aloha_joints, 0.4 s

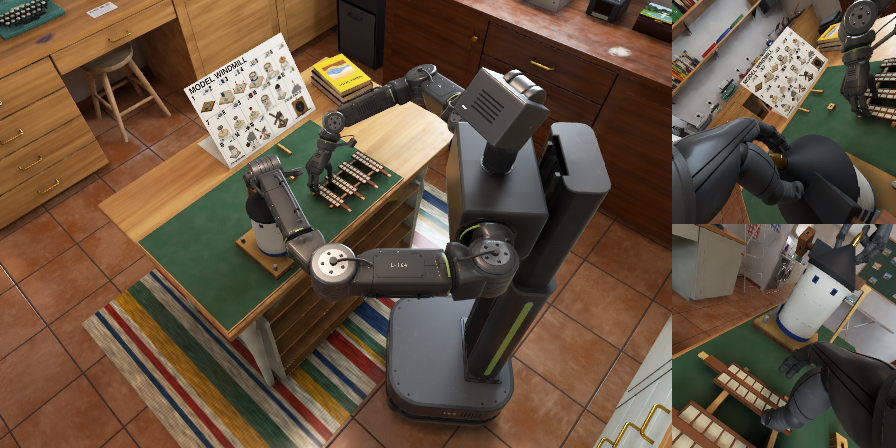R joints 42 68 -60 95 109 -49 -43, 463 -270 63, -10 17 -98, 59 80 7, 50, tips 13 8 105, 19 71 106, 5 71 105, -8 34 55, -18 33 50. L joints 90 12 -84 71 88 -58 1, 584 -70 251, 1 -1 -100, -53 85 -1, 41, tips 12 -13 104, 20 -66 105, 5 -68 105, -8 -35 53, -18 -33 47. Torso joints 681. Base. Camera 291 758 1226, 8 -60 -80, -100 -9 -3
[1.575, 0.211, -1.471, 1.246, 1.529, -1.021, 0.021, 0.51, 0.012, -0.013, 0.104, 0.020, -0.066, 0.105, 0.005, -0.068, 0.105, -0.008, -0.035, 0.053, -0.018, -0.033, 0.047, 0.731, 1.182, -1.043, 1.662, 1.897, -0.848, -0.758, 0.62, 0.013, 0.008, 0.105, 0.019, 0.071, 0.106, 0.005, 0.071, 0.105, -0.008, 0.034, 0.055, -0.018, 0.033, 0.050, 0.681, 0.000, 0.000, 0.000]

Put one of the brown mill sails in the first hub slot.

[1.565, 0.207, -1.477, 1.237, 1.529, -1.019, 0.013, 0.32, 0.012, -0.024, 0.103, 0.020, -0.062, 0.105, 0.006, -0.063, 0.104, -0.008, -0.035, 0.053, -0.017, -0.033, 0.047, 0.764, 1.169, -1.073, 1.666, 1.802, -0.865, -0.646, 0.62, 0.013, 0.009, 0.105, 0.019, 0.071, 0.106, 0.005, 0.071, 0.105, -0.008, 0.034, 0.056, -0.017, 0.033, 0.050, 0.681, 0.000, 0.000, 0.000]
